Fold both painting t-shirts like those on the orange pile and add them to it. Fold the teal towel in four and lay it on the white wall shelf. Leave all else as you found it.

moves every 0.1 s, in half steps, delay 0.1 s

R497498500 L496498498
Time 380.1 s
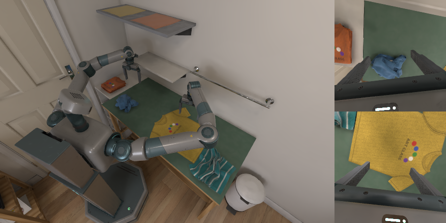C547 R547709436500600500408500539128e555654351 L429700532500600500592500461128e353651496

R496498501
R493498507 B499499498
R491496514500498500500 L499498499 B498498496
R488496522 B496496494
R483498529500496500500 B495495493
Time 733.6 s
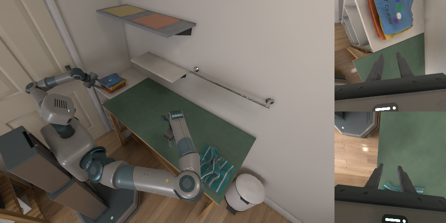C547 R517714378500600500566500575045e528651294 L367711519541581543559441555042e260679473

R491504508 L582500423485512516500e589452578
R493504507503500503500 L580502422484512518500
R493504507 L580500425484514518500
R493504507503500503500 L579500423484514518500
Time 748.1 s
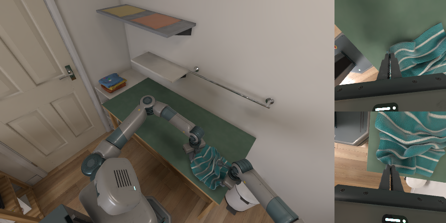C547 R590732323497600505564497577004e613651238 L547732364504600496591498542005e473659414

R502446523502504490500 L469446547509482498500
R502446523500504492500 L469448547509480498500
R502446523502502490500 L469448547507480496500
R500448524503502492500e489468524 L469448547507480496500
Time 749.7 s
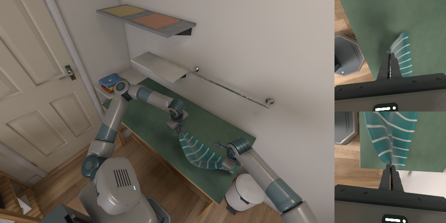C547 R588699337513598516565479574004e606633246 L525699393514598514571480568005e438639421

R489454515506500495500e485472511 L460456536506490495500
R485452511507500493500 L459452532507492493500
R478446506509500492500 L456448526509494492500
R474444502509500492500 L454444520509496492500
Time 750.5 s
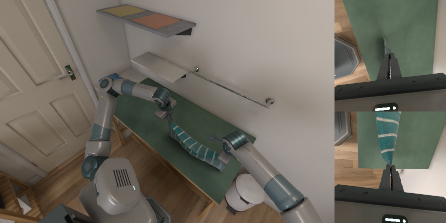C547 R582682340521595524562468571004e601624246 L510682403521595524564468570005e418633420

R477446499509500492500 L457448518507496493500
R483462499 L470462511507498496500
hold
hold
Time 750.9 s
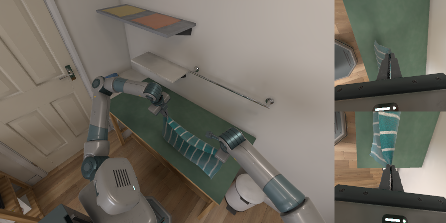C547 R579674340525593528561463570004e598620245 L504674406524593528561463570005e412632419

L500498500
hold
hold
L497498497500500497500
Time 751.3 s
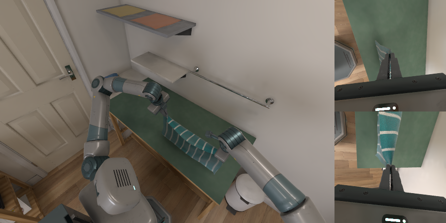C547 R579674340525593528561463570004e598620245 L504674406524593528561463570005e412632419

hold
R499498496
hold
hold
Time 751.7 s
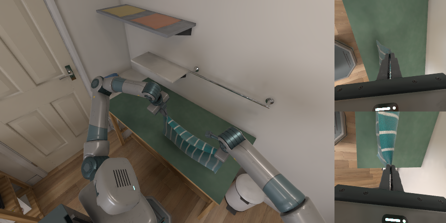C547 R579674340525593528561463570004e599621245 L504674406525593528561462570005e411632419

hold
hold
hold
hold
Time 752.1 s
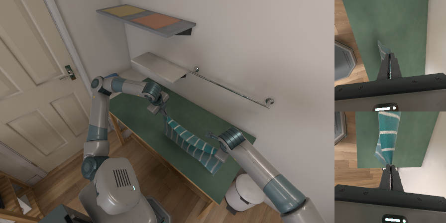C547 R579674340525593528561463570004e599621245 L504674406525593528561462570005e411632419

hold
hold
hold
hold
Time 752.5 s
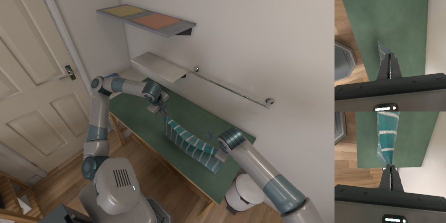C547 R579674340525593528561463570004e599621245 L504674406525593528561463570005e411632419

hold
hold
hold
hold
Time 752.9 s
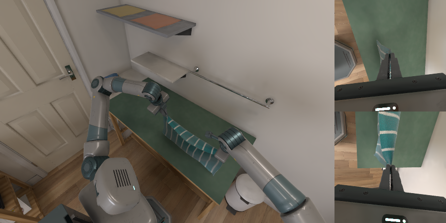C547 R579674340525593528561463570004e599621245 L504674406525593528561463570005e411632419

hold
hold
hold
hold
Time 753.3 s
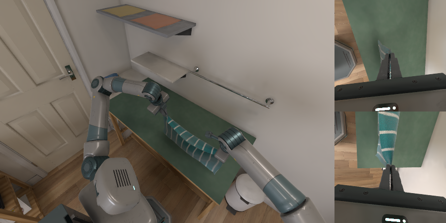C547 R579674340525593528561463570004e599621245 L504674406525593528561463570005e411632419

hold
hold
hold
hold
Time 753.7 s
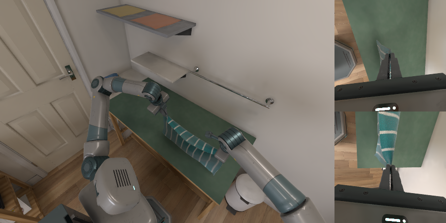C547 R579674340525593528561463570004e599621245 L504674406525593528561463570005e411632419

hold
hold
hold
hold
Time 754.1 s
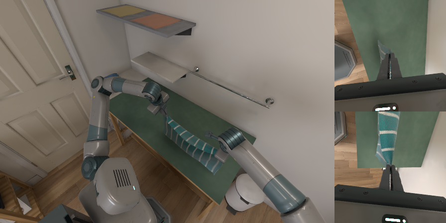C547 R579674340525593528561463570004e599621245 L504674406525593528561463570005e411632419

hold
hold
R499506487500500500500e500500492 L486504499499500501500
R501512477499500501500 L473512503497500503500
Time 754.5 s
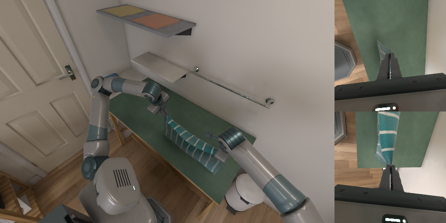C547 R579674339525593528561463570004e598620244 L503674406525593528561463570005e411632419

R502518469497500503500 L463518504497500503500
R504520469496500504500 L463520504496500504500
R511522485494500505500 L481520512494500505500
R518522505493500507500 L502522520493500507500
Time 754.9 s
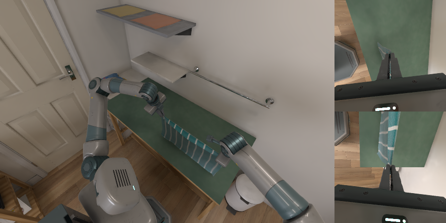C547 R579678335522594526562466571004e600623241 L498678407523594525562466570005e406635421

R524522521491500505500 L517524528494498508500
R528524526490500507500 L523524531494498508500
R528522526491502505500 L523524531494498508500
R528522526491502505500 L521522529492500510500
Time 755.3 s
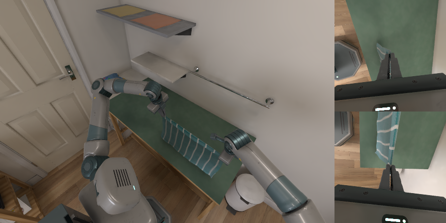C547 R584682340517596521563473572004e602625246 L502682412519596520564472572005e410638422

R530524527491502505500 L524524532494500508500e532510506
R531528531491500505500 L527528535494498508500e535510506
R534532534491500505500 L529530538495498507500
R535532536493500504500e503512545 L531532540495498507500
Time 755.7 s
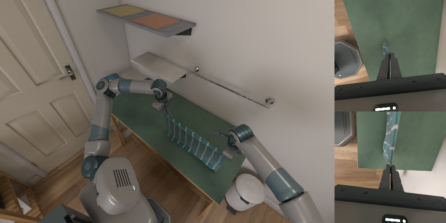C547 R588687345513598517564479573004e603628252 L507687417515598516564478573005e416640423

R536532534493500504500 L531532540495500507500
R536530534493500504500 L531532540495500507500
R536532534493502504500 L529532541495500507500
R535532536493502504500 L531532540495500507500
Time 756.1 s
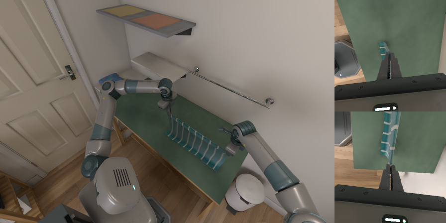C547 R594692352510599513565484574004e604631259 L512692424511599512565483574005e422643425

R532532533494500503500 L528532537495500507500
R532530530494500503500 L527530535495498507500
R531528528494500503500 L525530534497498506500
R531530528494500503500 L525530534497498506500
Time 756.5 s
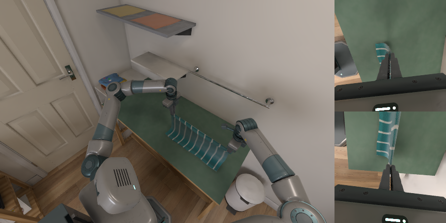C547 R600698358507599510565488575004e604635266 L518698430508599508566488575005e429646425

R530530530494502503500 L524530535497500506500
R530530530494500503500 L524532535497500506500
R531530528493500504500 L524530535497500506500
R531530528493500504500 L525530534497500506500
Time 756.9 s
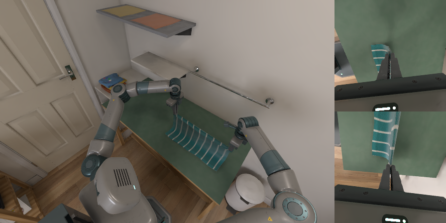C547 R605703364504600507565492575004e604639274 L523703436506600505566492575005e435650426

R531530528 L525530534495500507500
R531530528494502503500 L525530534495500507500
R532532530494502503500e487522557 L527534535497498506500
R532534530493500504500 L527534535497498506500
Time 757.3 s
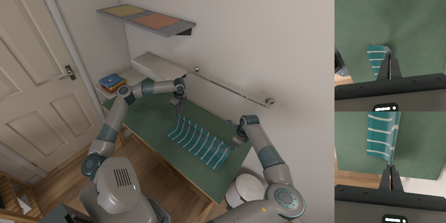C547 R610709369501600503566497575004e603643281 L528709441503600502566497575005e443653425

R532534533493500501500 L526536538497498506500
R532534533494500503500 L525534537497500506500
R534534531494500503500 L526534538497500506500
R532536530494500503500 L527534535497500506500
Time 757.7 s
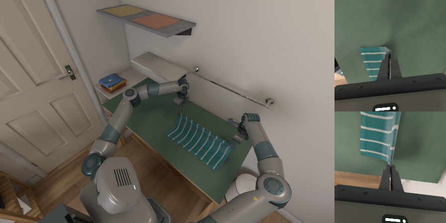C547 R615715375498600500566501575004e601648291 L533715447500600499566501575005e451657424

R534534531494500503500 L528536537495500507500
R532534530494500503500 L527534535
R523522520 L517524525498500504500
hold
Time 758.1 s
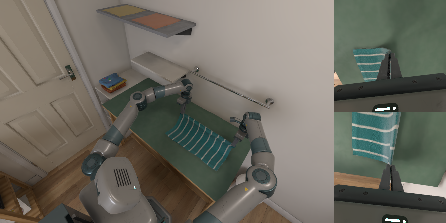C547 R620721381496600497566505575004e597654301 L538721453498600496566505575005e462661421

hold
hold
hold
hold
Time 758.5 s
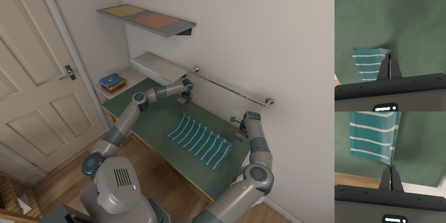C547 R620721381496600497565504575004e597654301 L538721453498600496566504575005e462661420

hold
hold
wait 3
R500498494 L494498500
R491498490 L486498491
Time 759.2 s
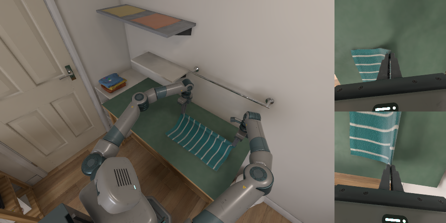C547 R620721381496600497565505575004e597654301 L539721453498600496566505575005e462661420

R480498481 L478498482
R472498474 L472498474
R469496472 L470498470e473494511
R467496473497502500500 L472498469
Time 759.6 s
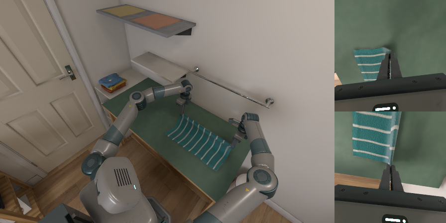C547 R616722378497600497565504576004e599652296 L535721450498600496566504575005e456661423

R469498474 L472500469500500503500
R467502473496500501500 L471502467498500504500
R468506470494500505500 L468506467495500507500
R466508469493500507500 L469508466493500507500
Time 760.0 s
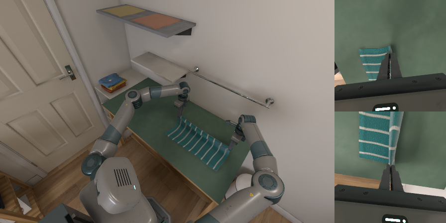C547 R611722374496600495566506575004e601651292 L530722445496600496566506575005e451660424

R466510469493500507500 L469510466491500508500
R466510469493500507500 L469510466491500508500
R468510467491500508500 L469512466491500508500
R472514469490500509500e501508501 L471514467491498508500
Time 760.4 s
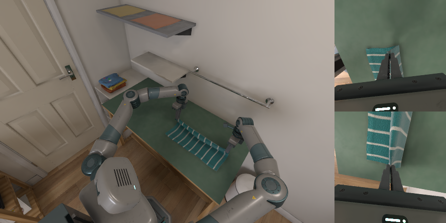C547 R605724369492599491566512575004e603652289 L525724439492599491566512574005e448661426

R473520470490500509500 L473518470490498509500
R476524473488500511500 L476522473488500511500
R476524473488500511500 L477524475488500511500
R476522473488500511500 L477524472488500511500
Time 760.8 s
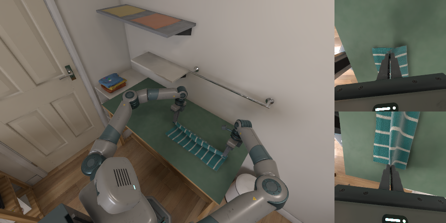C547 R601728364486598485565520574004e603653289 L521728434486598485565520574005e447663426

R476522473487500509500 L476524473488500511500
R476526473485500513500 L476524473487500512500
R476530473484500515500 L476528473484500515500
R477532472482500516500 L476532473482500516500
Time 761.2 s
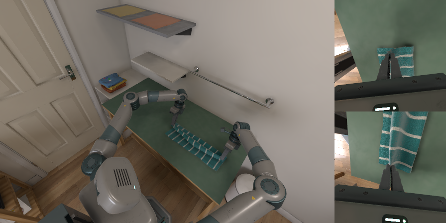C547 R597733360479595477563531571004e604657291 L517733430480595477563530572005e447667427

R479530473484500515500 L479532473482500516500
R485520481487500509500 L484520482488500511500
L491508490
hold
